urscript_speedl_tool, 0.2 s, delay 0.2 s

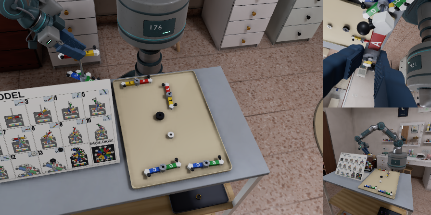R -212 711 749, 63 76 16, -23 -1 97, 22. Base. Camera 962, 6 80 59, 100 -8 0

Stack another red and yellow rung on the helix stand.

speedl(in_tool([0.100, -0.002, 0.123, -0.01, 0.02, 0.00]), a=5)
rq_move(255)
set_base([0.000, 0.000, 0.00])
